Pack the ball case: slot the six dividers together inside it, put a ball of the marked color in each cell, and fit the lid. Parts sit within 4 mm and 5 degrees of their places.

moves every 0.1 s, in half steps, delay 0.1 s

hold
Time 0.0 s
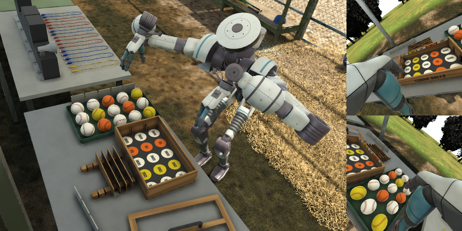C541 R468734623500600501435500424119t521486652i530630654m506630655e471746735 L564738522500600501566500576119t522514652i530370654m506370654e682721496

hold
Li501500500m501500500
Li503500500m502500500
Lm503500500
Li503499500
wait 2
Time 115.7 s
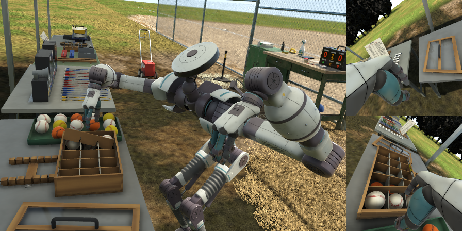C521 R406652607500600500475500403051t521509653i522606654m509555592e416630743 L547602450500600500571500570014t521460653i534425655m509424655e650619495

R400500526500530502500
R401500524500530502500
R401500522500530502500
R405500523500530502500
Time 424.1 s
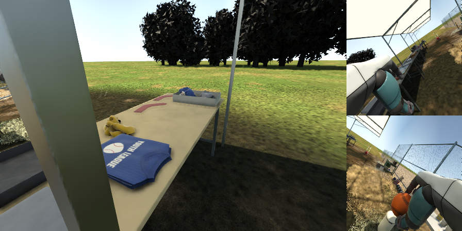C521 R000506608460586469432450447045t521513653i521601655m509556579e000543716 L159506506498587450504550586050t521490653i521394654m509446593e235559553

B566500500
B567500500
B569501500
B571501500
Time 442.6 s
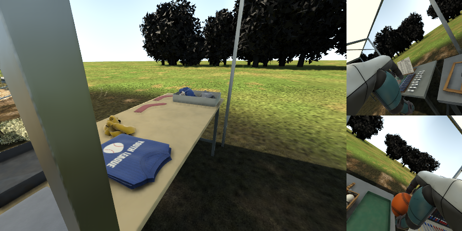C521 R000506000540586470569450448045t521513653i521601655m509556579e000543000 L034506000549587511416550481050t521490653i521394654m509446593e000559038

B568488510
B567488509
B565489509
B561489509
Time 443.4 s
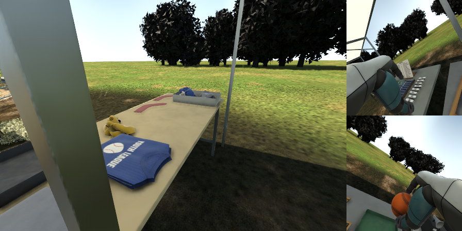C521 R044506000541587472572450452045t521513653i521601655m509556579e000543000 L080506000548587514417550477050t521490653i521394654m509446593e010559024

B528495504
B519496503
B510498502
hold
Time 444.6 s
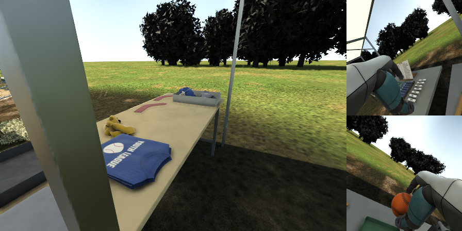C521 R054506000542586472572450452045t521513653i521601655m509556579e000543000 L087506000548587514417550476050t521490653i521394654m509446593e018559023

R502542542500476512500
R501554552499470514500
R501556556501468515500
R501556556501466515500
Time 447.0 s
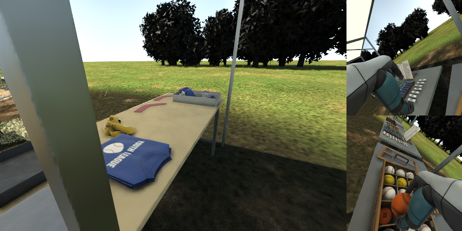C521 R054567000500600500580500560045t521513653i521601655m509556579e000565000 L087506000548587514417550476050t521490653i521394654m509446593e018559023

R497518504
R492536507
R489544506
R489546506
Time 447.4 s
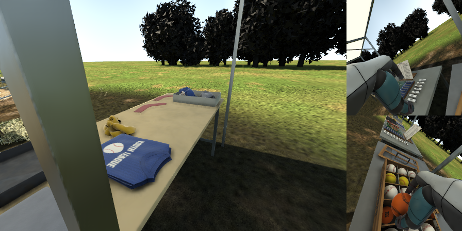C521 R053574000500600500580500560045t521513653i521601655m509556579e000567000 L087506000548587514417550476050t521490653i521394654m509446593e018559023

R492544507
R496542505
R498540501
R500534500
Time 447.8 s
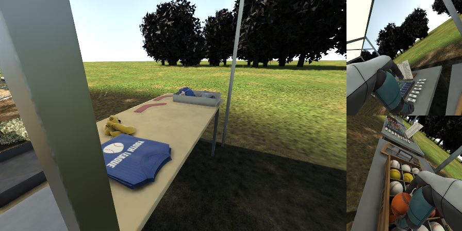C521 R051583000500600500580500560045t521513653i521601655m509556579e000570000 L087506000548587514417550476050t521490653i521394654m509446593e018559023

R500520500
hold
hold
hold
R498498501
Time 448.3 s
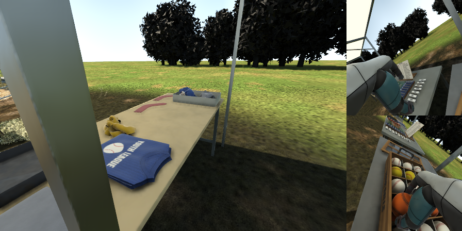C521 R051586000500600500580500560045t521513653i521601655m509556579e000571000 L087506000548587514417550476050t521490653i521394654m509446593e018559023

R498500501t501512499i501489499
Rt500504500i500496500
Rt500499500i500501500
hold
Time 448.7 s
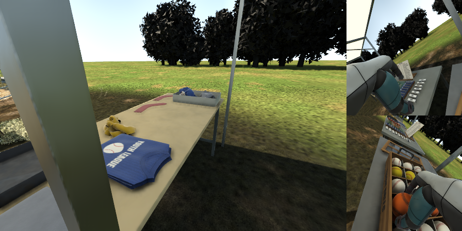C521 R051586000500600500580500560046t521512653i521602655m509556579e000571000 L087506000548587514417550476050t521490653i521394654m509446593e018559023

Rt500499500i500501500
Rt500499500
Rt500497500i500504500m500499505
Rt500496500i500506500m500498509
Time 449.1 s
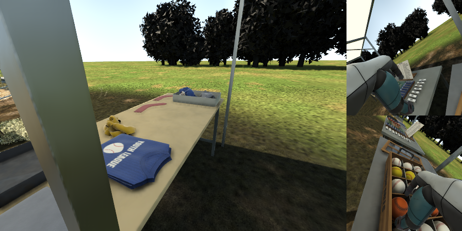C521 R051586000500600500580500560048t521511653i521603655m509556580e000571000 L087506000548587514417550476050t521490653i521394654m509446593e018559023

Rm500498509
Rt501498500m500500507
Rm500500505
Rm500500504
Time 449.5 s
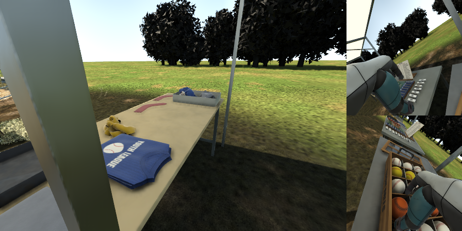C521 R051586000500600500580500560053t521508653i521608655m509554590e000571000 L087506000548587514417550476050t521490653i521394654m509446593e018559023

R500496500
R500478500
R501458502
R510444510
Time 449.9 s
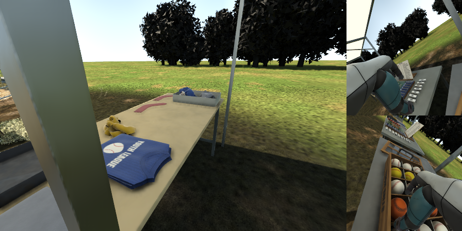C521 R051581000500600500580500560053t522508653i521608655m509554592e000569000 L087506000548587514417550476050t521490653i521394654m509446593e018559023

R520446516
R528466521
R529488520
R518498513
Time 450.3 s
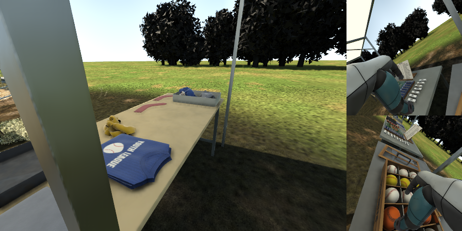C521 R057573000500600500580500560053t522508653i521608655m509554592e000570000 L087506000548587514417550476050t521490653i521394654m509446593e018559023

hold
hold
hold
hold
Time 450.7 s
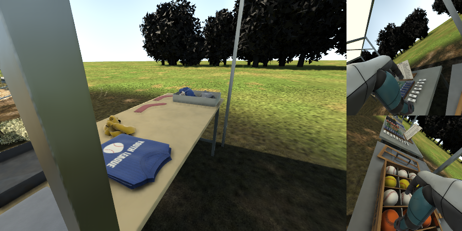C521 R057573000500600500580500560053t522508653i521608655m509554592e000570000 L087506000548587514417550476050t521490653i521394654m509446593e018559023

R507488485
R517478468501504497500
R522480452505514493500
R526490440507524487500e440484474
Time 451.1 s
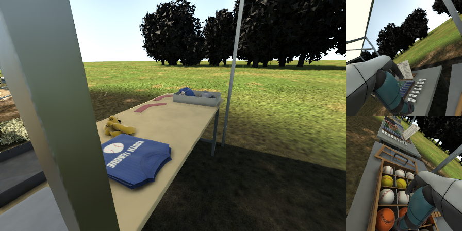C521 R060570000503600501582497557053t522508653i521608655m509554592e000568000 L087506000548587514417550476050t521490653i521394654m509446593e018559023

R531498424507530485500
R537500414508530482500
R535502422507530483500
R527504437506528485500
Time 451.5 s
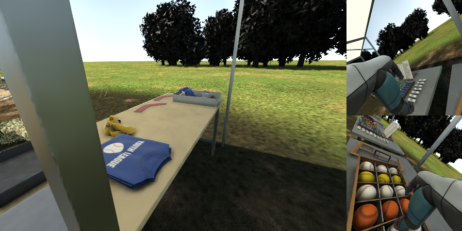C521 R068570000515599506592484536053t522508653i521608655m509554593e000565000 L087506000548587514417550476050t521490653i521394654m509446593e017559023

R521516455503516489500
R515522469502506495500
R509516484
hold
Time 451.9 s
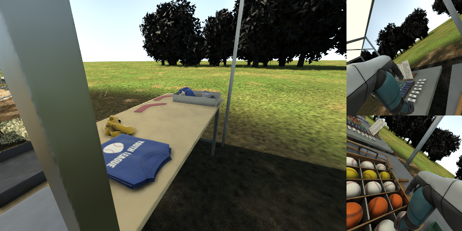C521 R072573000520598506593479529053t522508653i521608655m509554593e000564000 L087506000548587514417550476050t521490653i521394654m509446593e017559023

R500500500
hold
R500502500
R500514500
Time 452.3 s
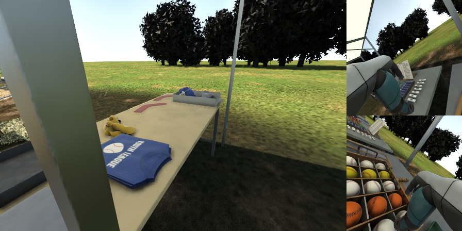C521 R072573000520598506593479529053t522508653i521608655m509554593e000564000 L087506000548587514417550476050t521490653i521394654m509446593e017559023

R500526500
R500530500
R499530498
R500522500
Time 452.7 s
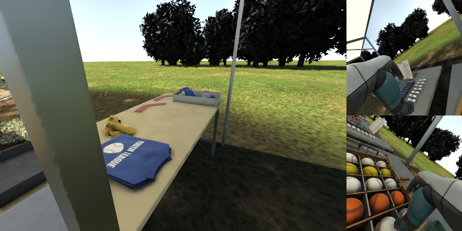C521 R072579000520598506593479529053t522508653i521608655m509554593e000565000 L087506000548587514417550476050t521490653i521394654m509446593e017559023

R500514500
R500508500
R500508500
R499508503
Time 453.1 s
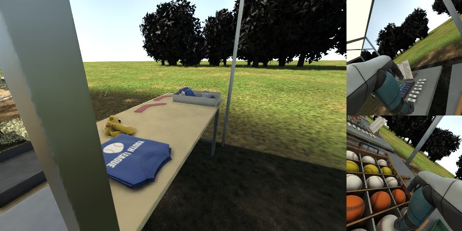C521 R072581000520598506593479529053t522508653i521608655m509554593e000565000 L087506000548587514417550476050t521490653i521394654m509446593e017559023

R501506506
R500506509
R500506509
R500504504t499499500
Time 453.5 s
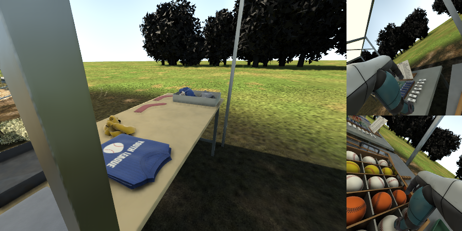C521 R072581000519598506594480529053t522508653i521608655m509554593e000566000 L087506000548587514417550476050t521490653i521394654m509446593e017559023

R501502502
R500494500
R500484500
R500468500
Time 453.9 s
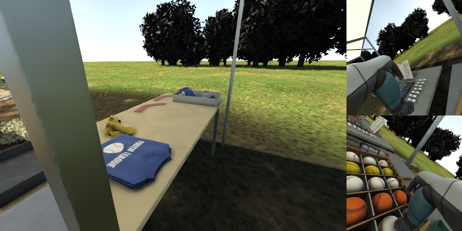C521 R072579000520598506593479529053t521507653i521608655m509554593e000566000 L087506000548587514417550476050t521490653i521394654m509446593e017559023

R501460502
R500470500
hold
hold
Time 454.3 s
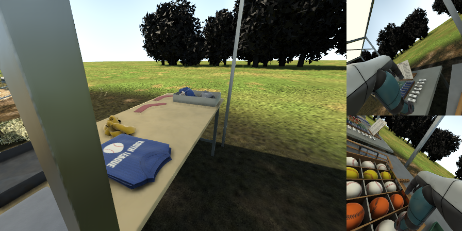C521 R072573000520598506593479529053t521507653i521608655m509554593e000565000 L087506000548587514417550476050t521490653i521394654m509446593e017559023

hold
R482486510
R460476519
R436480528
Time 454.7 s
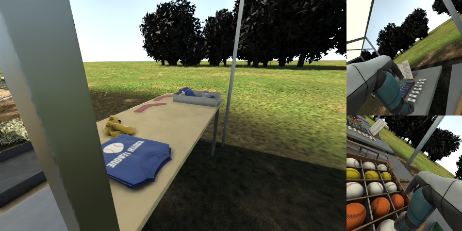C521 R068571000520598506593479529053t521507653i521608655m509554593e000563000 L087506000548587514417550476050t521490653i521394654m509446593e017559023

R421496531
R435512527
R459524518
R484520509
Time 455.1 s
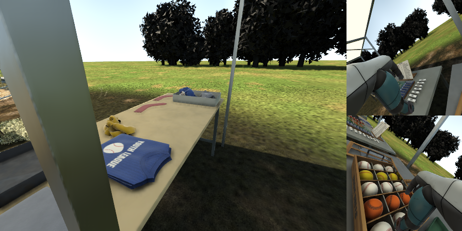C521 R054572000521598506593479529053t521507653i521608655m509554593e000558000 L086506000548587514417550476050t521490653i521394654m509446593e017559023

R496508502
hold
hold
R500514500
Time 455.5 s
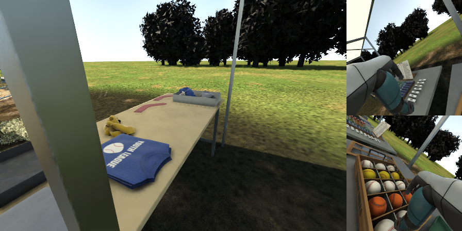C521 R054573000520598506593479529053t521507653i521608655m509554593e000557000 L087506000548587514417550476050t521490653i521394654m509446593e017559023

R501526497
R501532497
R501528497
R500520500
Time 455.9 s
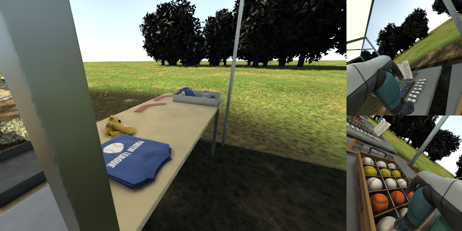C521 R054579000520598506593479529053t521507653i521608655m509554593e000557000 L087506000548587514417550476050t521490653i521394654m509446593e017559023

R500514500
R500508500
R500508500t501500500
R499508503
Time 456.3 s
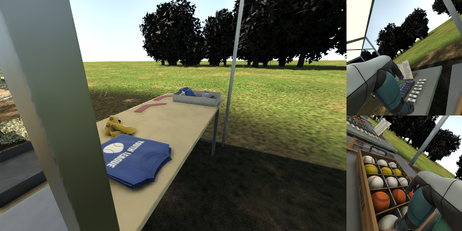C521 R054581000519598506594480529053t521507653i521608655m509554593e000558000 L087506000548587514417550476050t521490653i521394654m509446593e017559023

R499508507
R500506509
R500506509
hold
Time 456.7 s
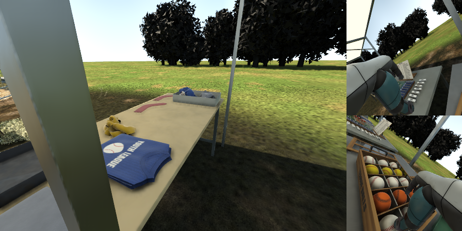C521 R053581000519598506594480529053t522508653i521608655m509554593e000559000 L087506000548587514417550476050t521490653i521394654m509446593e017559023

R501502502
R501494502
R501484502
R500468500
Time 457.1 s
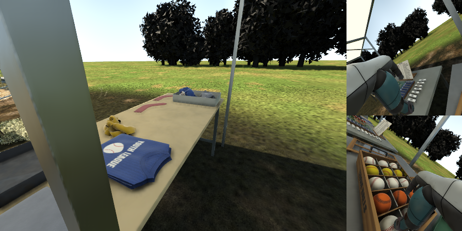C521 R053579000520598506594479529053t522507653i521608655m509554593e000559000 L087506000548587514417550476050t521490653i521394654m509446593e017559023

R500460500e511490499
R500470500
hold
R500500500
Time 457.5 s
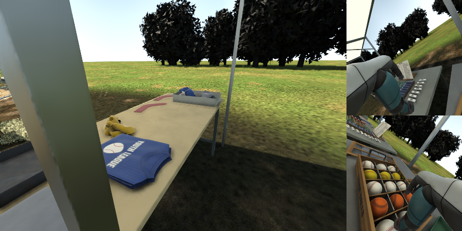C521 R053573000520598506593479529053t522507653i521608655m509554593e000558000 L087506000548587514417550476050t521490653i521394654m509446593e018559023

hold
R502498499
R519486489
R540476478
R565482465
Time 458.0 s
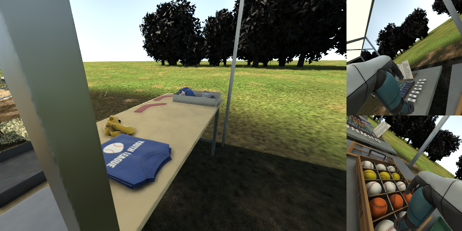C521 R056571000520598506593479529053t522507653i521608655m509554593e000559000 L087506000548587514417550476050t521490653i521394654m509446593e018559023

R583494455
R592500452
R593500449
R588502452
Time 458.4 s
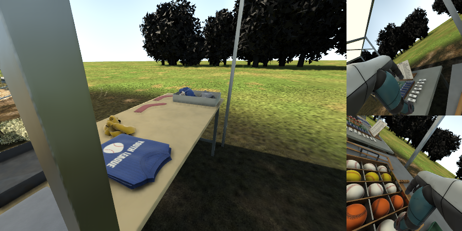C521 R074570000519598507593480529053t522507653i521608655m509554593e000566000 L087506000548587514417550476050t521490653i521394654m509446593e018559023

R581504456
R560516467
R536524478
R515520490
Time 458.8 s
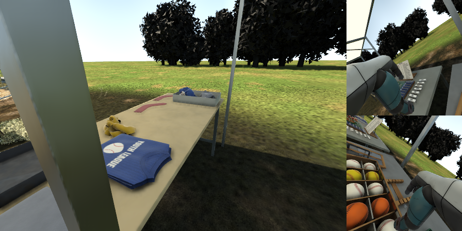C521 R089572000519598507593480529053t522507653i521608655m509554593e000570000 L087506000548587514417550476050t521490653i521394654m509446593e018559023

R504506495
hold
hold
R500512500
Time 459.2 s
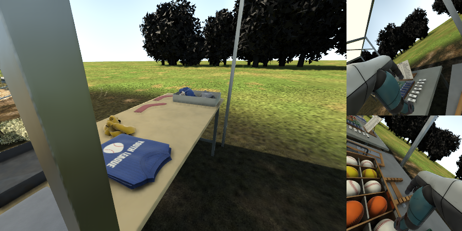C521 R091574000520598506593479529053t522507653i521608655m509554593e000570000 L087506000548587514417550476050t521490653i521394654m509446593e018559023

R502526499
R502530499
R499528498
R500520500
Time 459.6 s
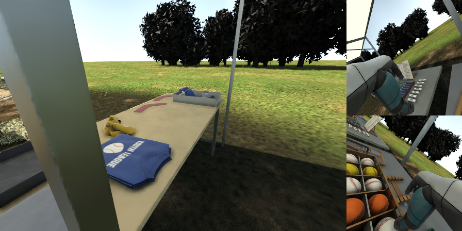C521 R091579000520598506593479529053t522507653i521608655m509554593e000572000 L087506000548587514417550476050t521490653i521394654m509446593e018559023

R500512500
R500508500
R500508500
R499508503t499500500
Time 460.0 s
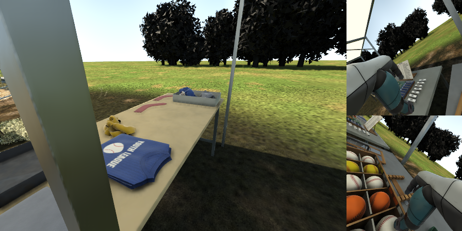C521 R091580000520598506593479529053t522508653i521608655m509554593e000572000 L087506000548587514417550476050t521490653i521394654m509446593e018559023

R500508504
R499508507
R499506507
hold
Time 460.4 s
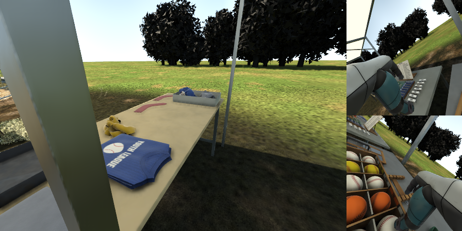C521 R090581000519598506594480529053t521508653i521608655m509554593e000572000 L087506000548587514417550476050t521490653i521394654m509446593e018559023

R501502502
R501496502
R500486500
R500468500
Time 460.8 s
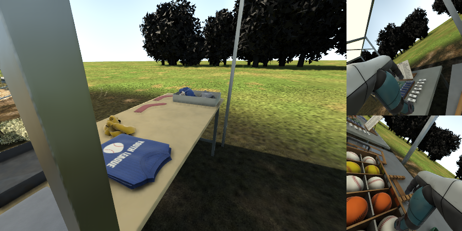C521 R090580000519598506594480529053t521508653i521608655m509554593e000572000 L087506000548587514417550476050t521490653i521394654m509446593e018559023

R500456500
R500470500
R500490500
hold
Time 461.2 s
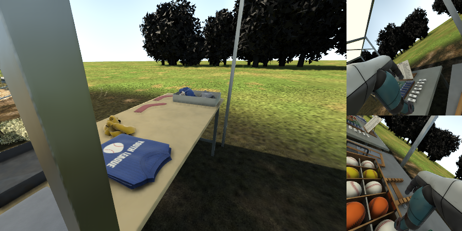C521 R090573000520598506593479529053t521508653i521608655m509554593e000570000 L087506000548587514417550476050t521490653i521394654m509446593e018559023

hold
Lt500501500i501499500m500500501
Lt500506501i503493501m499498514
Lt500514501i506485501m498485539
Lt500517499i508484500m499450556
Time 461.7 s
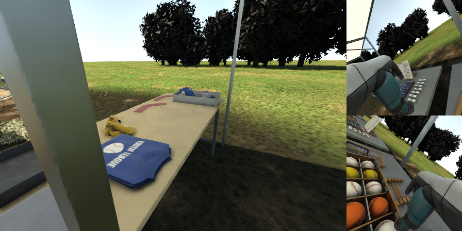C521 R090573000520598506593479529053t521508653i521608655m509554593e000570000 L087506000548587514417550476056t521494654i523389655m508446601e018559023

Lt500517497i508488499m501435546
Li507492499m502446522
Li504494499m502471503
Lm501485499
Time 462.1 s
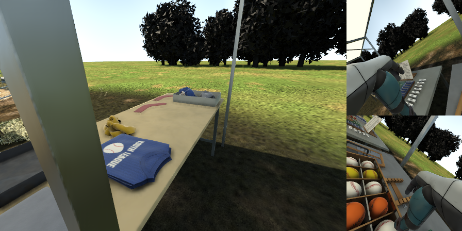C521 R090573000520598506593479529053t521508653i521608655m509554593e000570000 L087506000548587514417550476115t521513652i533372654m508381655e018559023

hold
hold
hold
hold
hold
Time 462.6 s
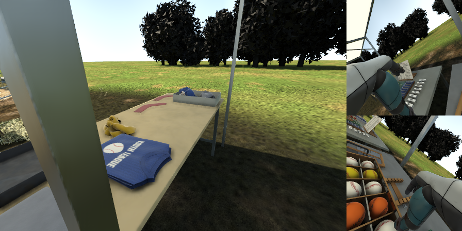C521 R090573000520598506593479529053t521508653i521608655m509554593e000570000 L087506000548587514417550476119t521514651i533371654m509370654e018559023

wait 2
R500470500 L516520480497494504500t500496501i500501500m500501500e503486501
R500438500 L533540459495490507500t500489502i500505501m500505501e506472499
R500414500 L546554447494486510500t500486501i500507500m500508500e518466490
R501402502 L550562441492484511500t500486501i501507499m500511500e525466484
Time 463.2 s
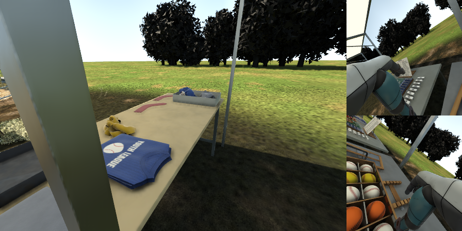C521 R090562000520598506593479529053t521508653i521608655m509554593e000567000 L093513000543589515417545468107t521504653i533379656m509375655e020554022

R501394502 L553566439491484512500t500488500i501505498m500511500e531470478
R500392500 L552564440491484512500t500489500i500506499m500511500e535462472
R496392497 L552564440491484512500t500489500i500507500m500511500e533454473
R490396490 L551562438491484512500t500489500i500510500m500511500e534450470
